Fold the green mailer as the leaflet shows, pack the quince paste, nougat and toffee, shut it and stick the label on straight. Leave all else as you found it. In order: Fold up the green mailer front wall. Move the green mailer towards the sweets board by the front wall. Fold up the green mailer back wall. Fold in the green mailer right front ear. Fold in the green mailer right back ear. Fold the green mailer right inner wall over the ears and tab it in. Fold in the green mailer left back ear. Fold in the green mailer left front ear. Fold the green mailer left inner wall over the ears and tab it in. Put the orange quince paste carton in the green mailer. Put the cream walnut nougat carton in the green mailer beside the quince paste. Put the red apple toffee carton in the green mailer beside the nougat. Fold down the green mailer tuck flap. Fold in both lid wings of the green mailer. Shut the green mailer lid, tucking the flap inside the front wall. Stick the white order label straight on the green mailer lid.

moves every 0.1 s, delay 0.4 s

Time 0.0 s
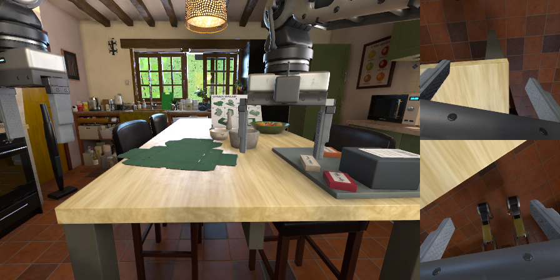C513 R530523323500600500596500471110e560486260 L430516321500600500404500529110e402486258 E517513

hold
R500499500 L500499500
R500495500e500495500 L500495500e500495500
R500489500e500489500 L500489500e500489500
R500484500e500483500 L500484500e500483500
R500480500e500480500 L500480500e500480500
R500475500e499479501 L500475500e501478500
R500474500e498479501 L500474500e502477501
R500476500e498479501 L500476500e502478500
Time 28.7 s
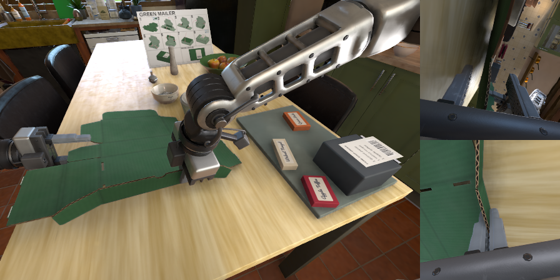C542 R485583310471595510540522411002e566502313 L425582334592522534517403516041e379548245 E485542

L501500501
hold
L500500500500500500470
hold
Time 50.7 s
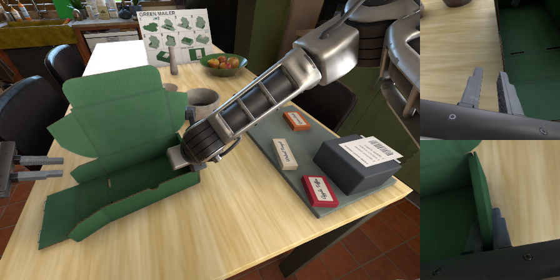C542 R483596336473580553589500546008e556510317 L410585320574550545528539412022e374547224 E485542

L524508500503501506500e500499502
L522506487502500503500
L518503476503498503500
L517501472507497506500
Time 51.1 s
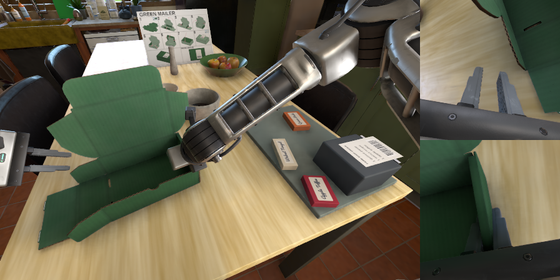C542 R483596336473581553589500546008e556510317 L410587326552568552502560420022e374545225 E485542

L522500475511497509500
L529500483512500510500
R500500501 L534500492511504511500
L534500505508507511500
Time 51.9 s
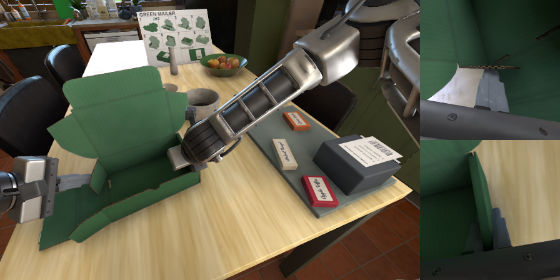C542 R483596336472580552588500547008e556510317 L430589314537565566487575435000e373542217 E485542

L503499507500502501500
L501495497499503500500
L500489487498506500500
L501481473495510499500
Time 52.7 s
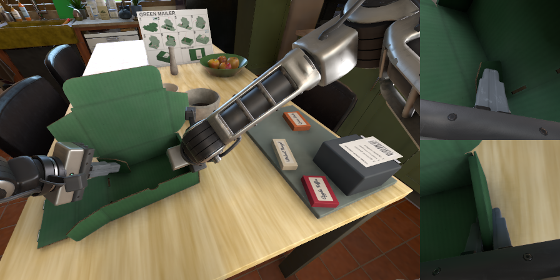C542 R483596336472580553589500546008e556510317 L441587320540566564470575442000e375547229 E485542

L507503442487507496500
L505512454490505497500
L501521469493503498500
L494524488496502497500
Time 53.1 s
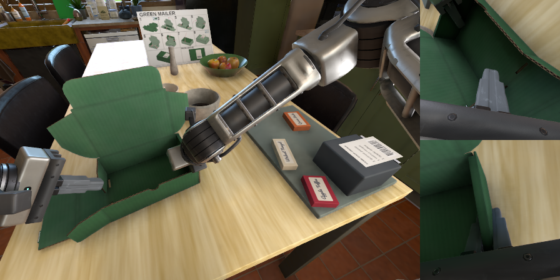C542 R483596336473581553589500546008e556510317 L443579300552572547462568438000e372538216 E485542

L486521503500501496500
L481513516502500496500
L480505524502500497500
L487500531
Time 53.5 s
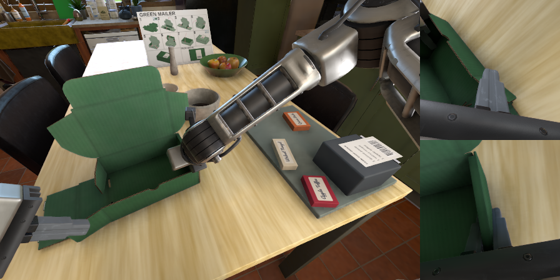C542 R483596336473580553589500546008e556510317 L445583281558575532460561432000e373533204 E485542

L496499535
L509499534e499514535
L520499528e501511536
L528499518
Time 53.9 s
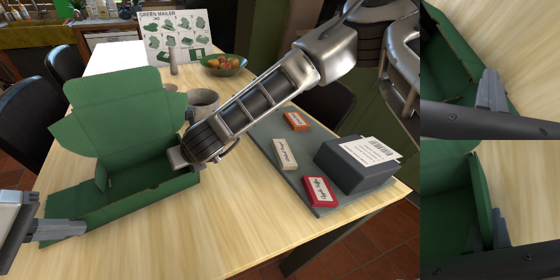C542 R483596336473580553589500546008e555510317 L438589286562571533463564433000e373535205 E485542

L531500510
L527500502
L519501498
L510501497
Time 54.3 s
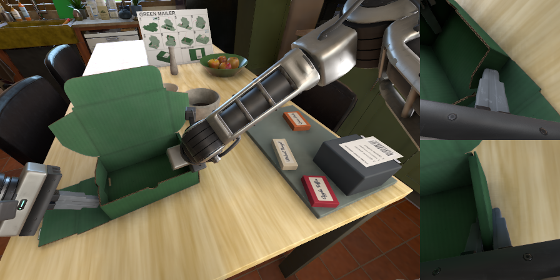C542 R483596336473581553589500545008e556510317 L441589299563571532462564433000e372540219 E485542

hold
hold
hold
hold
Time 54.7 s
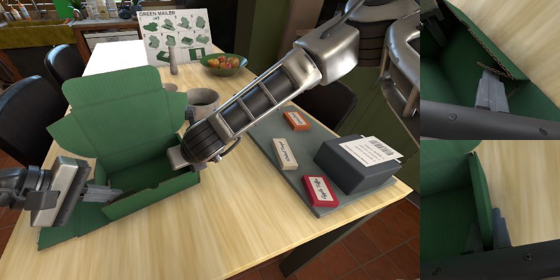C542 R483596336472581552588500547008e556509317 L452588302562571533462564433000e373543227 E485542

L496492501
L491483502
L480477501499498498500
L469478498497496497500
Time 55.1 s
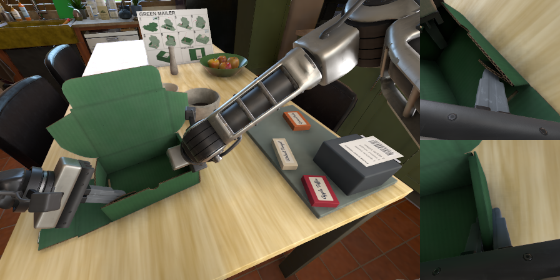C542 R483596336472580553588500547008e556509317 L453589301562571533463564433000e374543227 E485542

L457485493495494495500
L450493488494492494500
R500500500499500501500 L446499484493491493500
R500500500499500502500 L446501483493491493500
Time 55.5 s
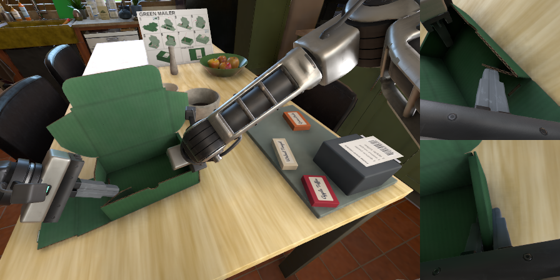C542 R483596336472580553589500546008e556510317 L448583302563571533464564432000e373541224 E485542

R500499500498500504500 L448504484494491493500
R501499500497500506500 L452508485494492494500
R501499500497500506500 L463519488496495496500
R501500500497500506500 L475529492499499498500
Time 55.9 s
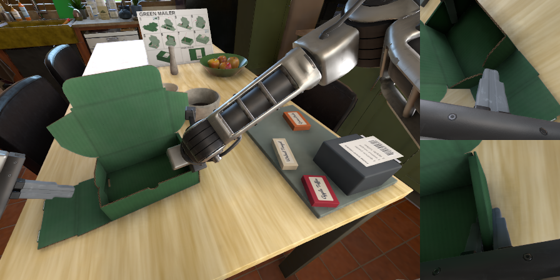C542 R483596336472581552589500546008e556510317 L428579297565568534477560424000e372535209 E485542

R500500501497500505500 L487531495
R500500501498500503500 L495524498501501501500
L502514501501501501500
R500500500500500501500 L506506504
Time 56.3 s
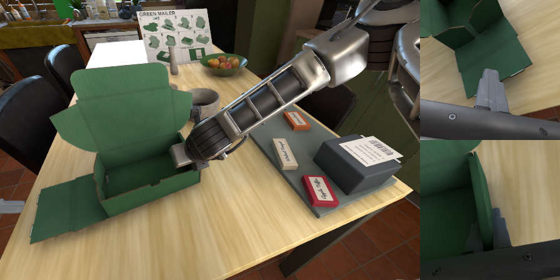C542 R483595336467580549588508546008e561511317 L409582291567565536491556417000e373531201 E485542

L511502506
R500500499500500500500 L513501507
R500499499501500498500 L511498506
R500499500502500497500 L507495504
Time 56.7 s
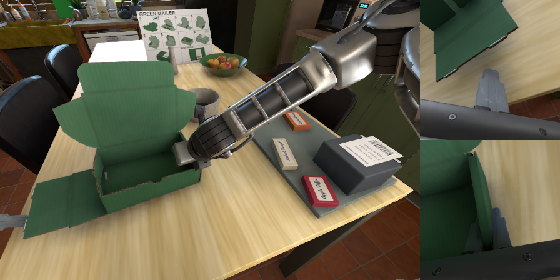C542 R483595336463580547588513546008e564512317 L405592290567564536490556418000e373533202 E485542

R499500500503500495500 L506489503
R499501500504500493500 L509485505502501500500
R499500499504500493500 L514485507506503499500
R499500499503500495500 L518488509510506497500
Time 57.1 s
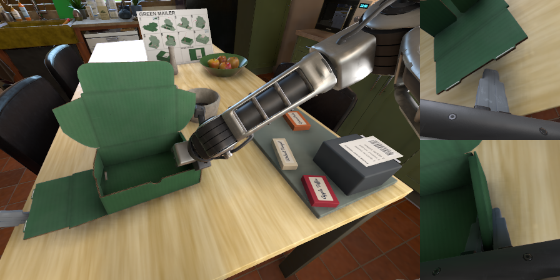C542 R483595336464580548588512546008e563512317 L410593292567564536490556418000e373534204 E485542

L518492509512507497500
R500500500500500499500e496496499 L514497508511506497540
L508500504507504498540
L502501502503501500540
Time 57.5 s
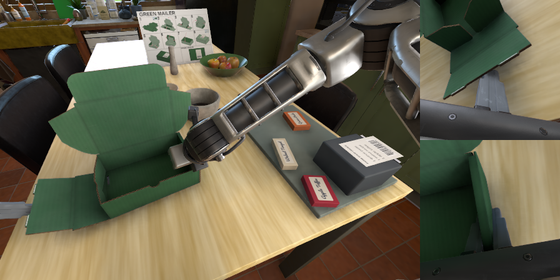C542 R483596336471580552589502546008e558510317 L414588294568563537489559420000e373534204 E485542

L500500501500500500538
R499500499
hold
L501500501
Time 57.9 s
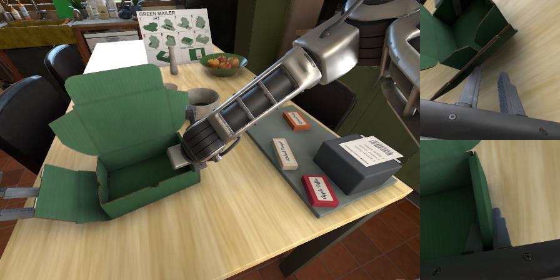C542 R483596336473581553589500545008e556509317 L419586297574555540485571431039e373536206 E485542

L509502505502500499500
L518503510503501498500
L527501514504501497500e499507516
L531497517504501497500
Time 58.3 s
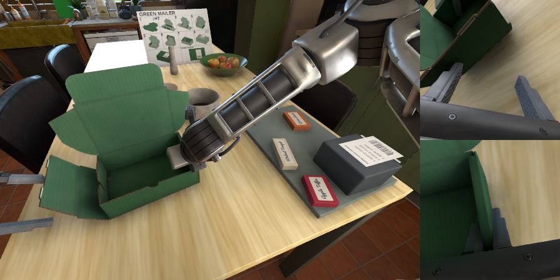C542 R483596336473581553589500545008e556509317 L419586297574555540485571431077e373536206 E485542

L530491516503501498500
L526487513
L522487511498501504500
L519492509497502510496
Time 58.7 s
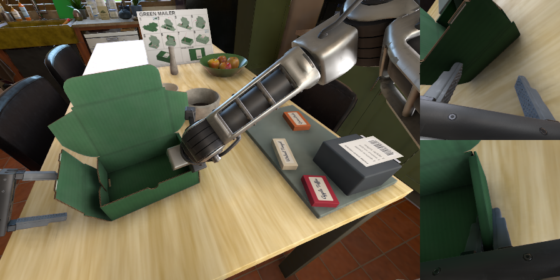C542 R483596336473581553589499546008e555509317 L426587301576551541486574434077e372538210 E485542

L516499507498506518500
L513505504499511525490
L508508503499515530500
L504510502499517532487e507489541
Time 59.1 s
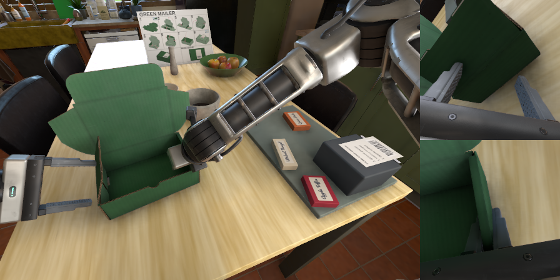C542 R483596336472580552589501546008e557510317 L437582307576551541485575435077e372540217 E485542

L501509501499518531500e509489540
L500508500497517528492e512489540
L498510499493513527500e516492542
L499509500490509526494e520489545
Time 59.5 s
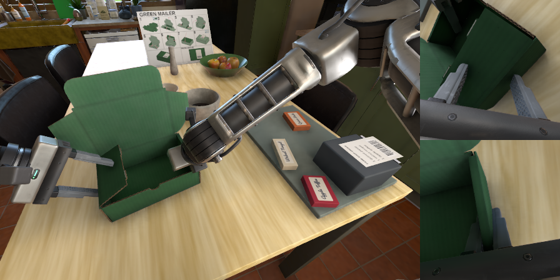C542 R483596336473581552588500547008e556509317 L442583309560573531454564438063e373539229 E485542

L499511500489505524500
L499513501492502522500
L496515502501500520500
L494517504512500520500
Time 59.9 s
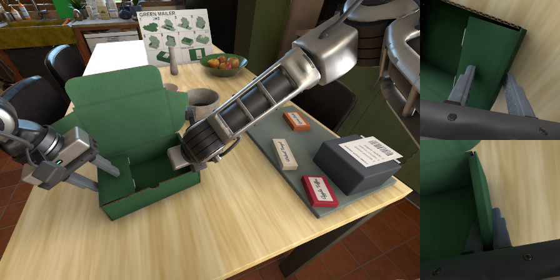C542 R483596336473581553589499546008e555509317 L442586310530594516420534451042e378534246 E485542

L492516506521501521500
L492513507526501521500
L491510506526501520500
L492508504522501517500
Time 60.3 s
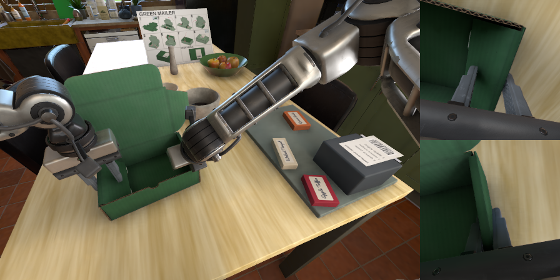C542 R483596336473581553589500546008e555509317 L441588310502600505412504453036e386530261 E485542

L493505501514501510500
L494502499506500504464
hold
L495503499499499502500
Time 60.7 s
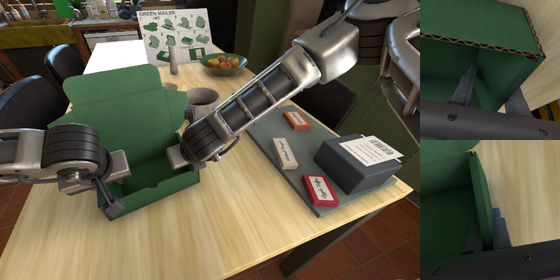C542 R483595336473581552589500546008e555509317 L438593313471587539412492453036e389531264 E485542

hold
hold
L497505499497497503500
L497504499498497501500
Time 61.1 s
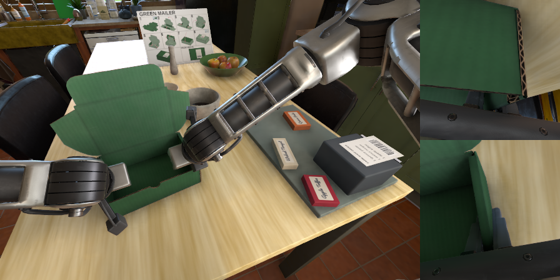C542 R484596337473581552589500546008e557509317 L437593313466578552412493453011e389532264 E485542

L497504499499498500500
L497502500500498499500
L498502500500498499500
hold
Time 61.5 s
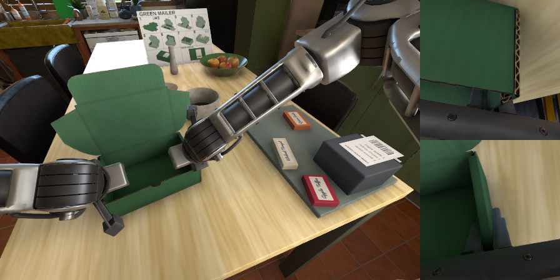C542 R484596336473581552589500546008e556509317 L437593313470578554411497454008e387532261 E485542

hold
R499501499500500501509 L499504500499498500509
R499502499 L499507500
R499505499 L499512500
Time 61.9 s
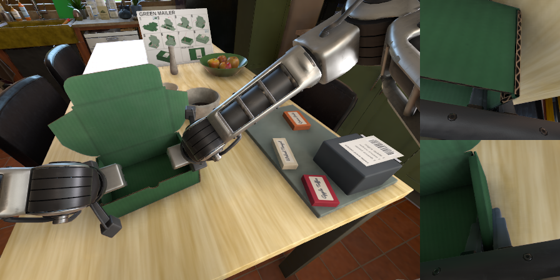C542 R483595336473581552589499546008e556509317 L436594313471578555411500454008e386533260 E485542

R498507499501500501509 L498517500499499500509
R498511499 L498521500
R498514499 L498523500499499500509
R499515500 L498524500
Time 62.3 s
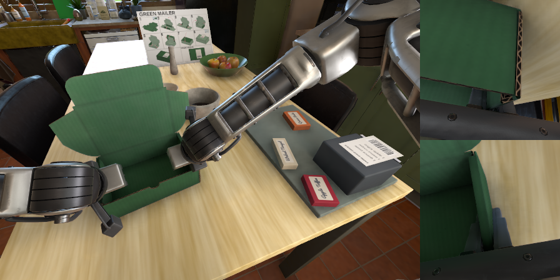C542 R483596336473581552589500546009e556509317 L436594313471578555412500453009e386533260 E485542

R499517500 L498524501
L497524501
L497524501
L497524502
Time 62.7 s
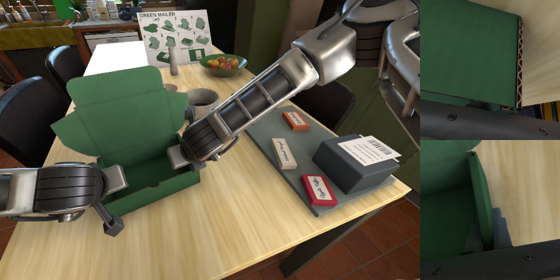C542 R483596337473581552589500546010e555510318 L436596313471580553412500452010e385534261 E485542

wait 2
R498514501 L497520502
R498511502502499501500 L497516502
R498506506503499501500 L498510505502500502500
R499501511503500502500 L499503509502502502500
R503499518504503502500e510507503 L502500521502504502500
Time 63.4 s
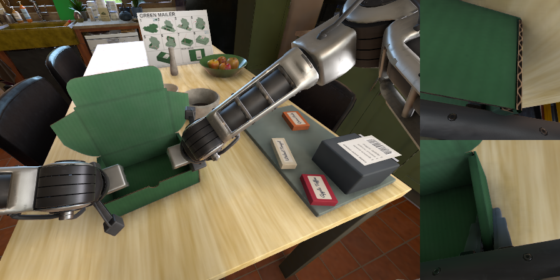C542 R483596337473581552589500546009e555510318 L436596314472580553412501452010e385534261 E485542

R509498523503506502500e514511503 L506498531502507502500
R514499525502508501500e513509502 L509499538502509501500
R516500526501509500500 L510500541501510500500
R516500526501510500500 L510501541501510500500
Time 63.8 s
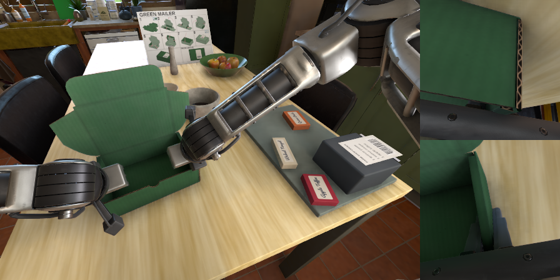C542 R483595338473581552589500546010e556509317 L436595314472580552412500453010e386534261 E485542

R515500524501509500500 L510501538500509500500
R512500519500508500500 L508501530500507500500
R508500513500505500500 L505501520500505500500
R504500506501503500500 L502501510
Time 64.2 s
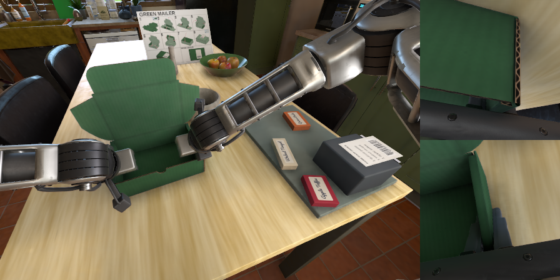C542 R488595347477579557593500537009e561513317 L439595328477579557407500463010e390533265 E485542

hold
L500501500
hold
R500501501500500500514 L500501500500500500514
